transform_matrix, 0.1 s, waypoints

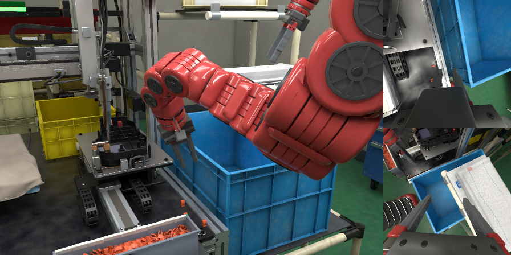R 683 -168 1198, 26 35 -90, 84 -54 3, 80. L 624 139 944, 21 -39 -90, -14 -92 36, 24. Camera -104 489 1304, 85 -42 -31, -44 -90 0
right matrix: 0.477 0.840 0.257 0.683 0.764 -0.541 0.351 -0.168 0.434 0.029 -0.901 1.198; gripper: 0.080
left matrix: 0.967 -0.143 0.212 0.624 -0.051 -0.921 -0.387 0.139 0.251 0.363 -0.897 0.944; gripper: 0.024

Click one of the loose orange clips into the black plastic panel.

right matrix: 0.477 0.840 0.259 0.683 0.764 -0.541 0.351 -0.168 0.435 0.030 -0.900 1.198
left matrix: 0.956 -0.073 0.285 0.601 -0.023 -0.985 -0.173 0.160 0.294 0.159 -0.943 0.916
